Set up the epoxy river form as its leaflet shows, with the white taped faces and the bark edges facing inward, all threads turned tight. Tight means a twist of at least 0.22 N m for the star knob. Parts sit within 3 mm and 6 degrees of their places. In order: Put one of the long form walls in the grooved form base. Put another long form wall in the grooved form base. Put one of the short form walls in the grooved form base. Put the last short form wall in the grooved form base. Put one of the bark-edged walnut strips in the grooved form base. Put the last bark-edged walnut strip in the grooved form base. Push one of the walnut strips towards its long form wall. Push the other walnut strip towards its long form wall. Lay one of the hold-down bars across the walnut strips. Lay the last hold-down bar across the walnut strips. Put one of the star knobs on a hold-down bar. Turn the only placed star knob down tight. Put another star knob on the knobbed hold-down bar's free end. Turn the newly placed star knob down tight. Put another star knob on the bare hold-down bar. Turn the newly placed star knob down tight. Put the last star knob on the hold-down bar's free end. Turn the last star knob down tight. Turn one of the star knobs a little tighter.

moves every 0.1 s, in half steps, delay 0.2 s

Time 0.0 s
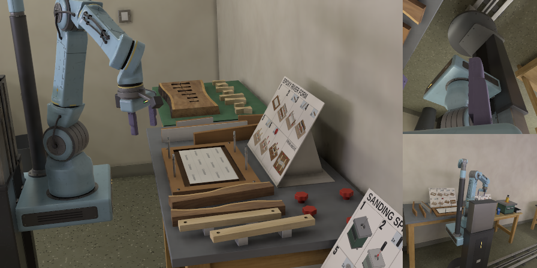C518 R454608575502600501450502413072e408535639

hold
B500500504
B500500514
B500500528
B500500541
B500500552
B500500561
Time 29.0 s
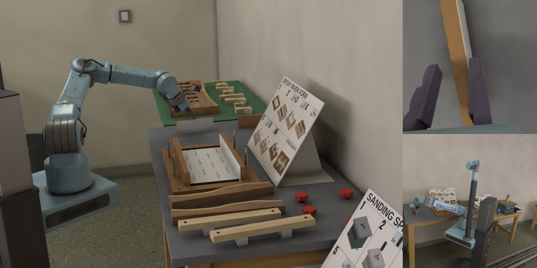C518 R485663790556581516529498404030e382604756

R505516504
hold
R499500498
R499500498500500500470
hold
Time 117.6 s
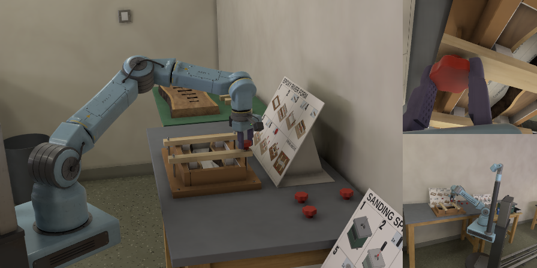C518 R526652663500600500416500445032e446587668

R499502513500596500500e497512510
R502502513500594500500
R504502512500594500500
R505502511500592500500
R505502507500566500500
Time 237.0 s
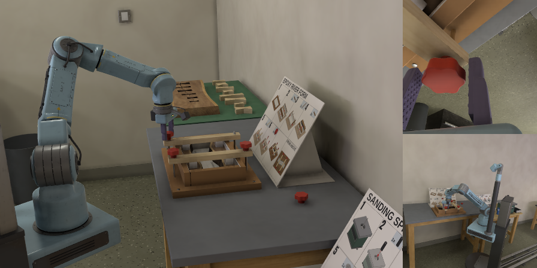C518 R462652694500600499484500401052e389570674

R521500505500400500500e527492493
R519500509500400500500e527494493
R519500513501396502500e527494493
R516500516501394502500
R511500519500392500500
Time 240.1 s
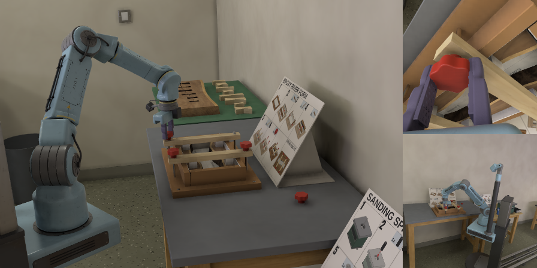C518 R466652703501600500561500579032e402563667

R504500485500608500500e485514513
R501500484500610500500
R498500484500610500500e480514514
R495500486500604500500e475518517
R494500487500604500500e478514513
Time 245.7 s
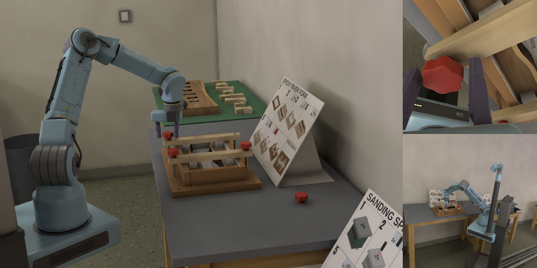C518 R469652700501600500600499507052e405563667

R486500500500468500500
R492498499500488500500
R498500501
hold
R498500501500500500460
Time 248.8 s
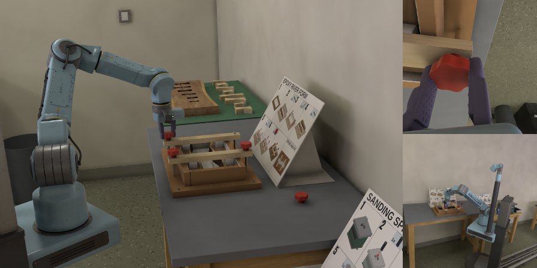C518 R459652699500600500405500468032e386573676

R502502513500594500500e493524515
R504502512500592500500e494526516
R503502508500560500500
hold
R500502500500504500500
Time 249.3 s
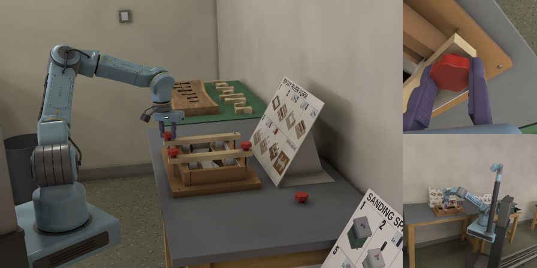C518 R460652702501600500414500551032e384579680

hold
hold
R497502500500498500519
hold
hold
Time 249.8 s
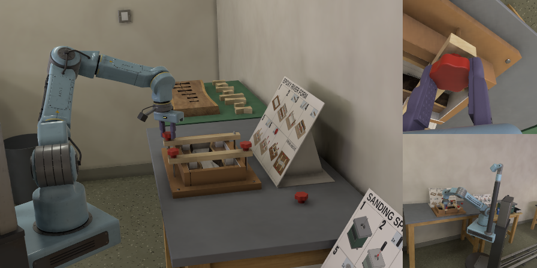C518 R460652702501600500416500554032e384579680

hold
hold
R494500502500486500500
R485500503500468500500
R484500494500444500500e499468478
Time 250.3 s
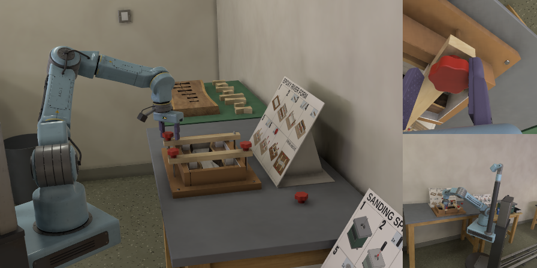C518 R459652702501600500415500553052e384579679

R491500484499422498500e511456470
R498498480500412500500e511466478
R500500483500410500500
R503500480500410500500
R509500481500408500500
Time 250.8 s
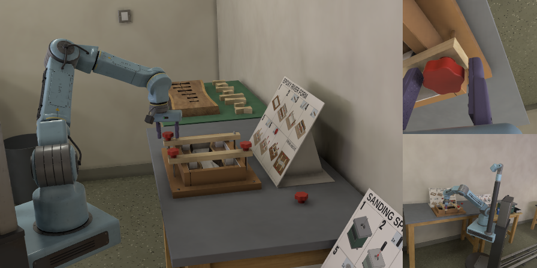C518 R457652699500600500401500490052e385571674

R510500483500408500500
R514500485500408500500
R515498487500406500500
R518500490500404500500
R520500493500402500500e525490490
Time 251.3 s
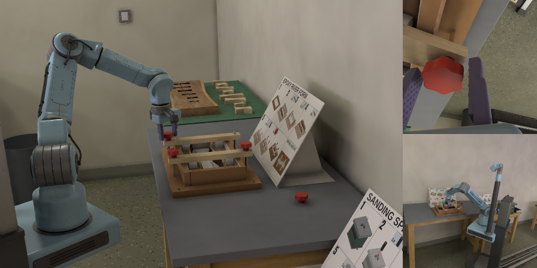C518 R460652695500600500444500417052e391565670

R522500497500402500500e527492490
R521500502500402500500e529490489
R521500505500398500500e532490490
R520500511500396500500e532492490
R519500513501394502500e532494490
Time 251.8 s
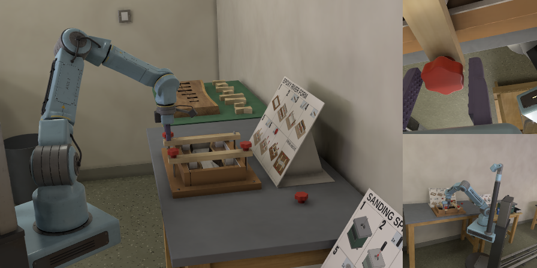C518 R465652694501600499534499406052e399563667

R515500518501390502500
R512500521500388500500
R506498523500388500500
R502498523500388500500
R495500518500404500500
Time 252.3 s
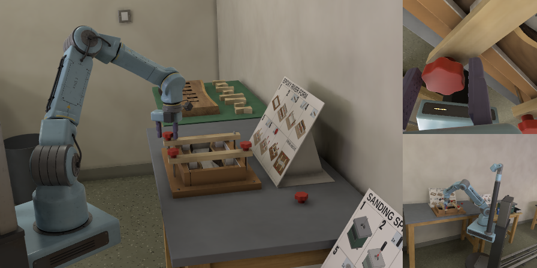C518 R469653699500600499598499482052e407561665

R487502509500434500500
R484500502500462500500
hold
hold
hold
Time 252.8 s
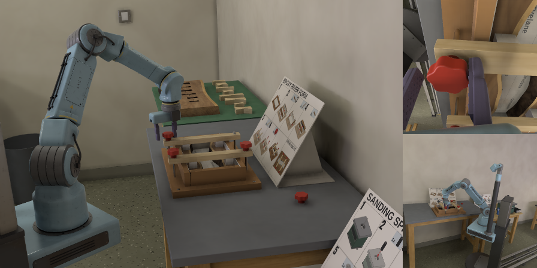C518 R467653702501600500589500546052e409559662

R500500500500500500460
R500500500500500500460
R500500500500500500460
R500500500500500500462
hold
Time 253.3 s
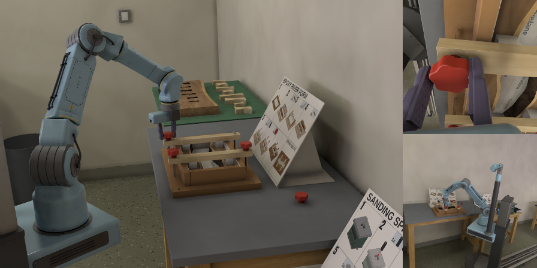C518 R467653702501600500589500546033e408559662

hold
R500500497500526500500
R501500492500570500500
R501500487500600500500
R497500485500608500500
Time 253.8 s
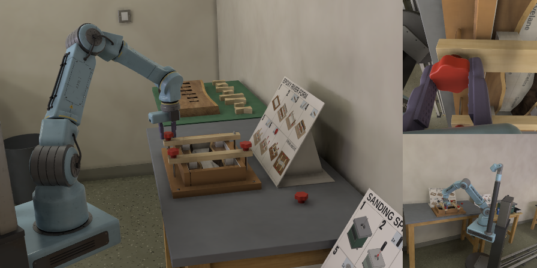C518 R467653701501600499597500522032e407560663

R494500485500610500500
R491500487500610500500
R489500488500610500500
R487500492500608500500
R485500493500604500500e463520521
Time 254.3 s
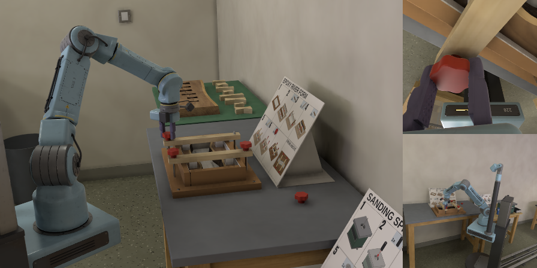C518 R466652697500600499568499427032e401562667

R486500498500602500500e462522522
R486500500500600500500e470516516
R485500503500600500500
R486500505500596500500
R487500506500598500500
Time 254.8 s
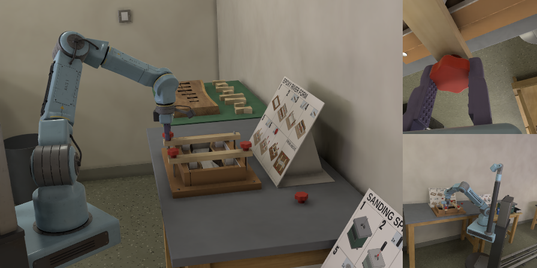C518 R462652696500600500479500402032e393567671

R490500510500596500500
R491500511500596500500
R492500513500596500500
R495500513500596500500
R498500514499594498500
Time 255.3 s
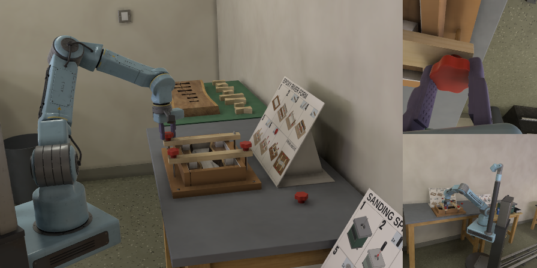C518 R459652698500600500409500459032e388570674

R500500514499594498500e487528519
R501500512500586500500e482540527
R501500509500552500500
R500500503500518500500
hold
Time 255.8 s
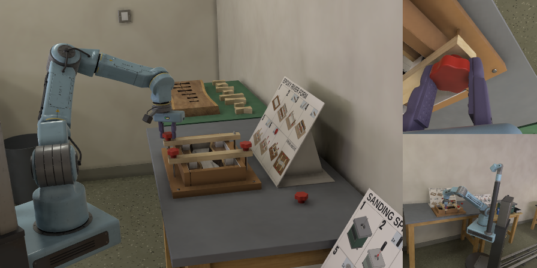C518 R459653701501600500406500533032e385577679

hold
R500500500500498500513
hold
hold
hold
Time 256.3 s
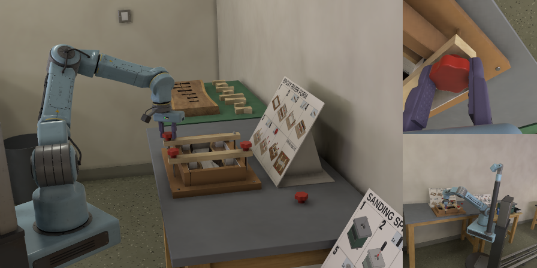C518 R459652701501600500406500535045e385577679

R500500500
R497494500
R496482501
R496458501
R505440497499496498526
R533442474498476494500
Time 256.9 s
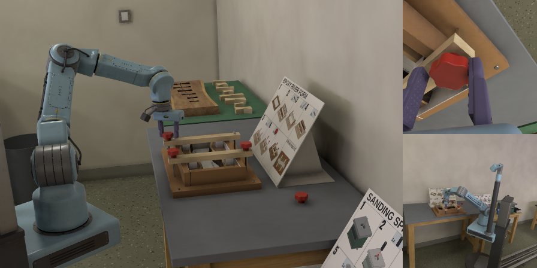C518 R459650702500600500406500534046e384575677

R561460452500454490500
R578478438499442488500e537488494
R582490432497436485500
R583496434494436485500
R585494430494436485500
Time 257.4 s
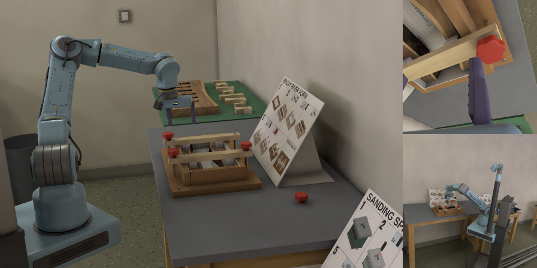C518 R472638691508600501400508499072e392569674

R585496430491436484500
R584498431488436484500
R585500433487436485500
R585500433486436483500e563498485
R583502434486436483500e562500483
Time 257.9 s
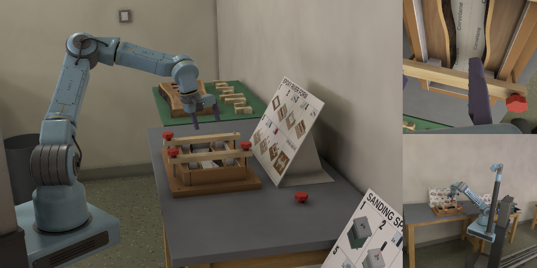C518 R496637672522598501421518441072e408567670

R584504431483436483500
R585506430480438482500
R584510431478438483500
R584512431477438484500
R584514431476440483500
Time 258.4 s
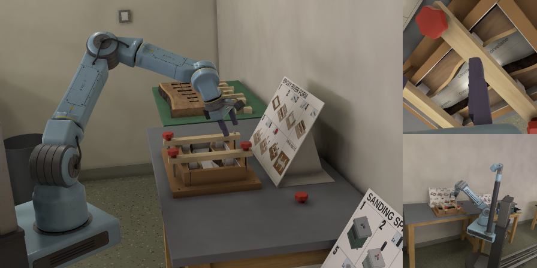C518 R519639654535594502471513405072e427567664

R584516431475440481500
R585518433473440482500e572516464
R582518432471442484500
R583520434468442483500
R582520432467444481500
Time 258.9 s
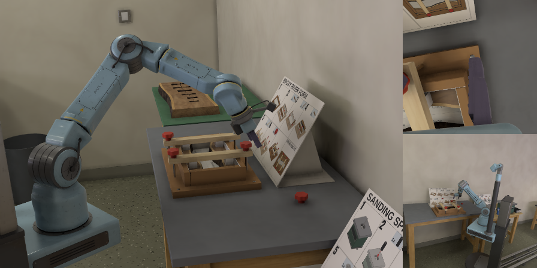C518 R543643635547588504528489405072e447571653

R582518435467446481500
R575516440468450483500
R564516448471456486500
R545510463479470491500
R527506479488482494500
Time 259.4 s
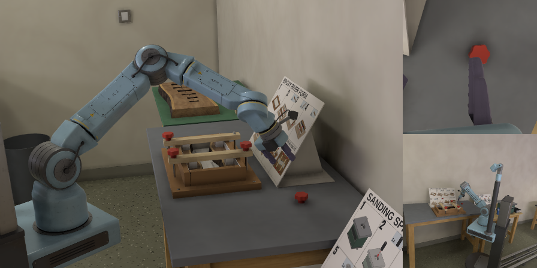C518 R564649617558581504564457437072e465578640

R513502491495492496500
hold
hold
hold
R500508497499498508474
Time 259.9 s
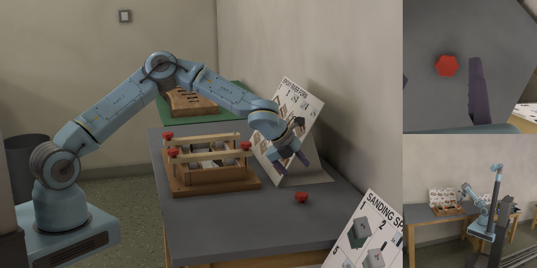C518 R570650613561579505569450448072e468580638

R502516496497498520500
R503532490496498537500
R502542486495496552500
R503542480495498552500
R501536484495498545500
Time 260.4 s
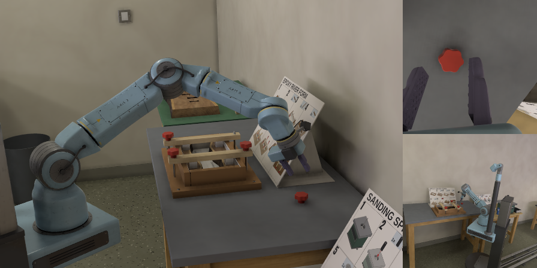C518 R570656612538592504582468451046e475589633

R501534487494496541500
R502540489496498537500
R500544490498498528500
R497544495497498517500
R496544501499500506500
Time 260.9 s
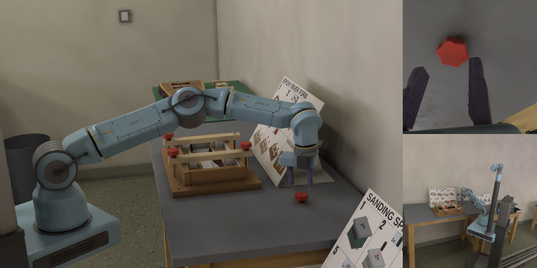C518 R571667608503600500589498454046e488607617

R497538502
R498532501500500500460
R498518501500500500460
R498506501500500500460
R500500500500500500490
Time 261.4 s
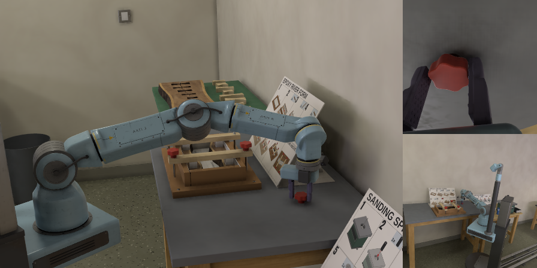C518 R570676608500600500589500454033e490612617

R501500502500500500490
R500500500500500500490
R500500500
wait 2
R499484498
R497464500
